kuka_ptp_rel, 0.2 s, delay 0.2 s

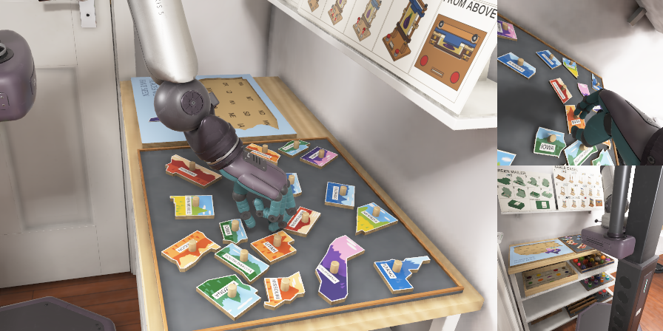R joints 36 51 -12 108 -50 -27 37, 459 -324 54, 5 -2 -100, 92 -39 5, 20, tips 15 30 124, 24 65 125, 7 65 125, -10 40 66, -21 39 60. Torso joints 720. Base. Camera 165 -879 511, 37 79 -49, 92 -39 6

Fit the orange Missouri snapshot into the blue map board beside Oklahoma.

PTP_REL {A1 3.28, A2 1.47, A3 0.72, A4 -4.05, A5 -7.26, A6 0.05, A7 5.28}
GRIP(20.5)
